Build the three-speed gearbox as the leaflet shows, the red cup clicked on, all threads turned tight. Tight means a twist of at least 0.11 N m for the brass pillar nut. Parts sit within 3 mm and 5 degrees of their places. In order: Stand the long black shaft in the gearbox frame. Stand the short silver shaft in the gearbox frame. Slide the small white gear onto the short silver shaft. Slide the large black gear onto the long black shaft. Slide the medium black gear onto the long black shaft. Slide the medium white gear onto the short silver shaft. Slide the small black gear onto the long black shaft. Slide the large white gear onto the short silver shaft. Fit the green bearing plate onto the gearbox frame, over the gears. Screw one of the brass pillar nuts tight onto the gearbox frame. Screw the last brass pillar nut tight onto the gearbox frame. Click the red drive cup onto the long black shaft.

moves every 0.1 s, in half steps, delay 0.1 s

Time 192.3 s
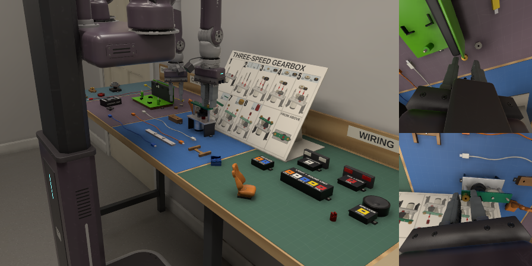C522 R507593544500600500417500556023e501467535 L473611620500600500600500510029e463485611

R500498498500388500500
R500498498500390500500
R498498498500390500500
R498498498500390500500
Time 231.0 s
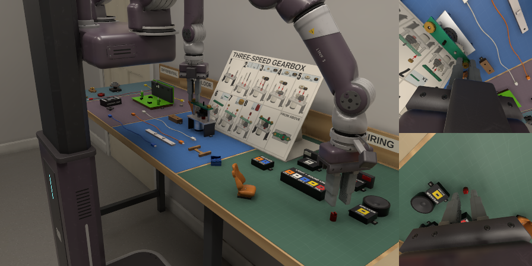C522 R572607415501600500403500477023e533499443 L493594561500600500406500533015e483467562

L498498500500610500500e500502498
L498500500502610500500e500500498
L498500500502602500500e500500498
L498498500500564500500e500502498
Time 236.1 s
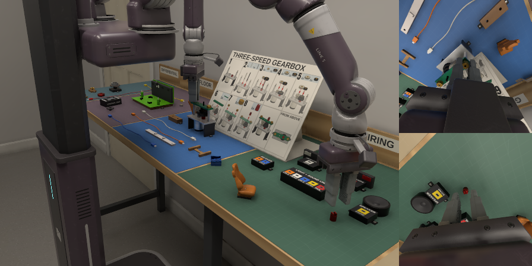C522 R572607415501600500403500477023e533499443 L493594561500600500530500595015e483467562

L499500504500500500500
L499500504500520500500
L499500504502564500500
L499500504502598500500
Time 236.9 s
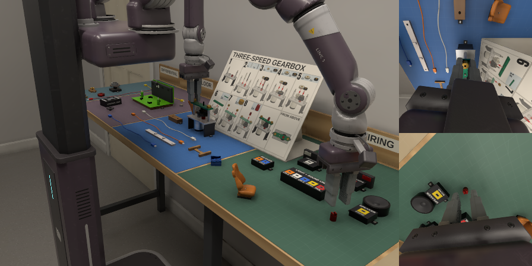C522 R572607415501600500403500477023e533499443 L493594561500600500594500534014e483467562

L499500504502612498500
L498500502502612498500
L498500502502612500500
L498500502502614500500
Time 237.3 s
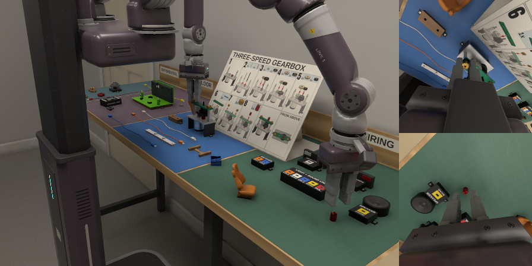C522 R572607415501600500403500477023e533499443 L493594561500600500589500454014e483467562

L498500502502612498500
L498500502502608498500
L498500502502594498500
L498500502502586498500
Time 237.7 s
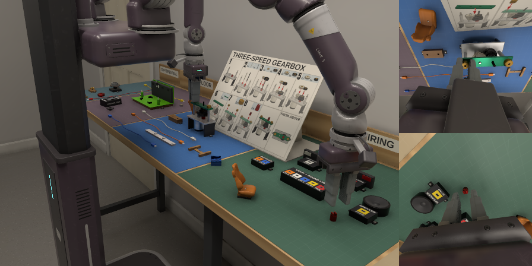C522 R572607415501600500403501477023e533499443 L493594561500600500529500404014e483467562

L498500502502592498500
L498500502502602500500
L498500502502608500500
L498500502502612500500
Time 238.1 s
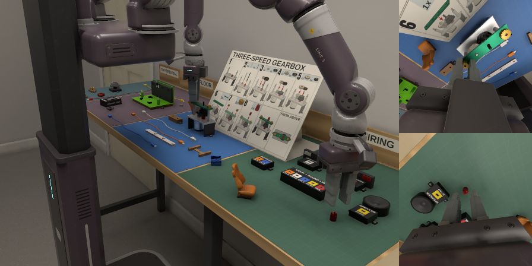C522 R572607415501600500403500477023e533499443 L493594561500600500461500408014e483467562

L498500502502614500500
L498500502502612500500
L498500502502612500500
L498500502502610500500
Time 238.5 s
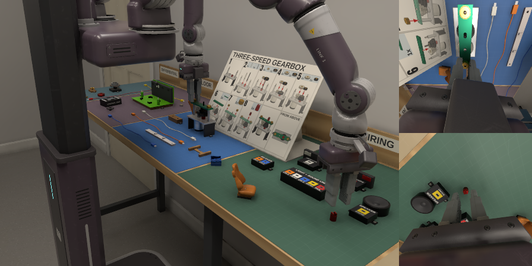C522 R572607415501600500403500477023e533499443 L493594561500600500406500467014e483467562

L498500502502610500500
L498500502504610499500
L498500502504612499500
L498500502502612500500
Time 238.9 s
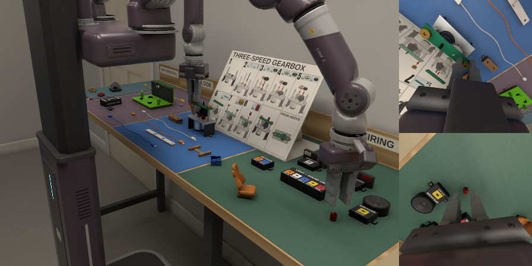C522 R572607415501600500403500477023e533499443 L493594561500600500411500546014e483467562

L498500502502612500500
L498500502502610500500
L498500502502578500500
L498500502500532500500
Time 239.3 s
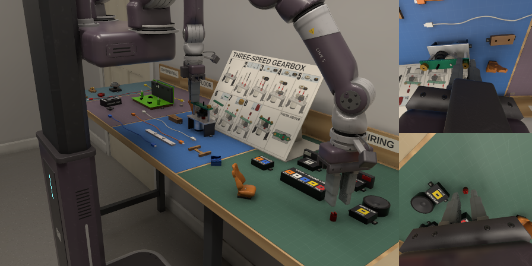C522 R572607415501600500403500477023e533499443 L493594561500600500472500596014e483467562

hold
hold
L496500501500500500500
hold
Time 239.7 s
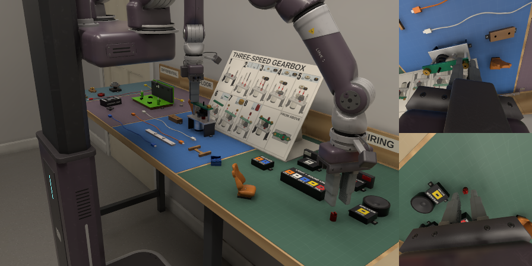C522 R572607415501600500403500477023e533499443 L493594561500600500479500598014e483467562

hold
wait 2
L496500501500500500510
L496500501500500500508
hold
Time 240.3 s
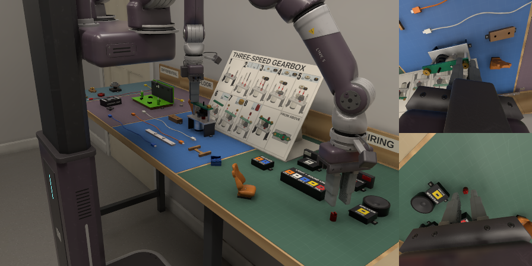C522 R572607415501600500403500477023e533499443 L493594561500600500480500598014e483467562

hold
L498498500500474498500
L498498500500430498500
L498498502500400500500
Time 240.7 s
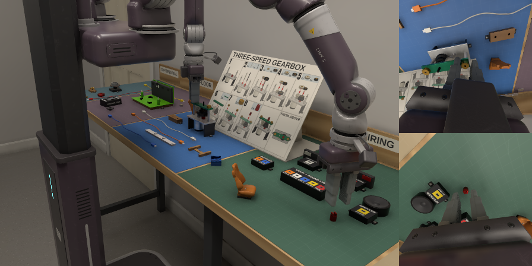C522 R572607415501600500403500477023e533499443 L493594561500600500473500596022e483467562

L496498501498390500500
L498498500498390498500
L496500501500390500500
L496500501500390500500
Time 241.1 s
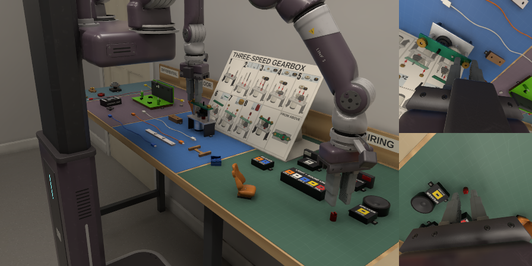C522 R573607415501600500403500477023e533499443 L493594561500600500413500549022e483467562

L496498501498392500500
L496498501498392498500
L496500501500390500500
L496500501500390500500
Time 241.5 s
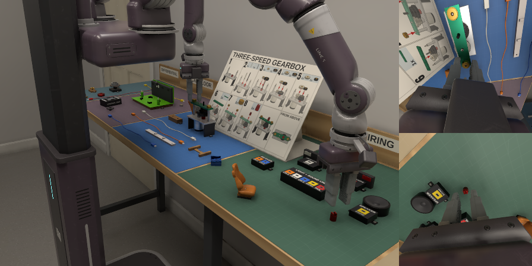C522 R572607415501600500403500477023e533499443 L493594562500600500405500468022e483467562

L496500501498388500500
L496498501498394498500
L496498501498402498500
L496500501500406500500
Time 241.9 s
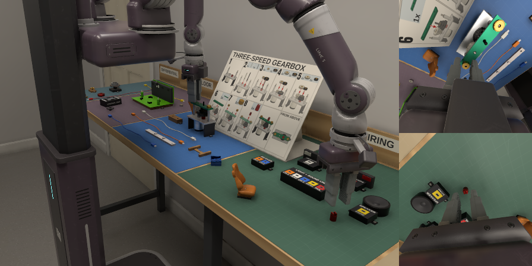C522 R572607415501600500403500477023e533499443 L493594561500600500458500409022e483467562

L498500500500400500500
L498498500500394500500
L496498501500390500500
L498498502498388498500
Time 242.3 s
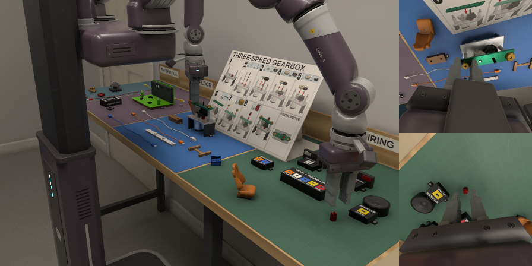C522 R572607415501600500403500477023e533499443 L493594561500600500531500405022e484467562

L498498502498390498500
L496498501498392498500
L494500499498392500500
L496500501500390500500
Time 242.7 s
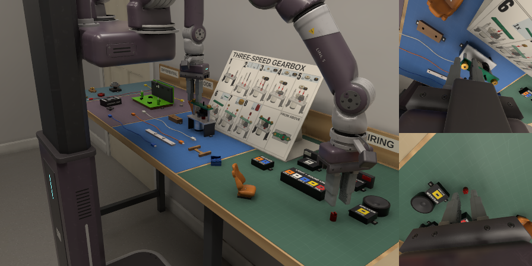C522 R572607415501600500403500477023e533499443 L493594562500600500591500458022e483467562

L496500501500390500500
L496498501500390498500
L496498501498390498500
L496498501498392498500
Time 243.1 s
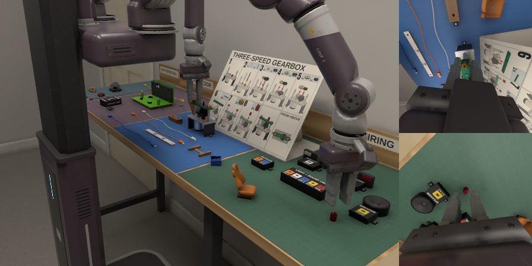C522 R573607415500600500403500477023e533499443 L493594562500600501592500539022e483467562

L496500501500390498500
L496500501500400500500
L498498500500440500500
L496498501500482500500
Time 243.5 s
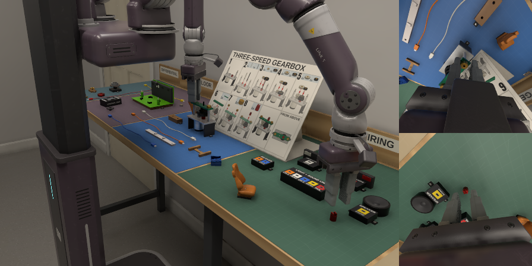C522 R572607415501600500403500477023e533499443 L493594562500600500536500593022e483467562

hold
L496500501500500498478
hold
hold
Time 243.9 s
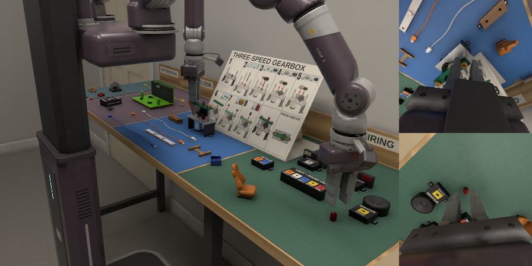C522 R572607415501600500403500477023e533499443 L493594561500600500528500596017e483467562

L497498505500502500500
L497498505500512500500
L497500505502550500500
L497500505502590500500
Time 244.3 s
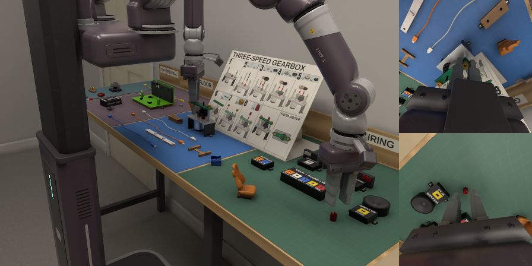C522 R572607415501600500403500477023e533499443 L493594561500600500531500595014e483467562

L497500505502610500500
L499500504502614500500
L499498504504612499500
L499498504504612499500
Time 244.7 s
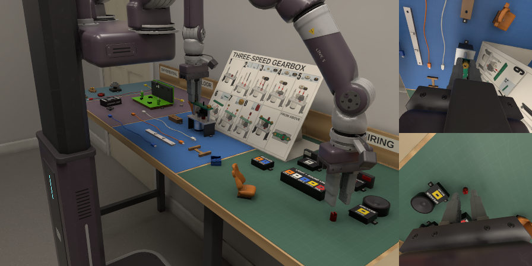C522 R572607415501600500403501477023e533499443 L493594561500600499586500550014e483467562

L499498504502612500500
L499500504502612500500
L499500504502614500500
L499498504502612498500
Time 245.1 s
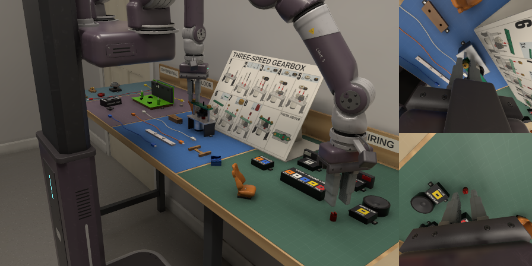C522 R572607415501600500403501477023e533499443 L493594561500600500596500471014e483467562

L499500504502612498500
L499500504502612498500
L499500504502612498500
L498500502502612498500
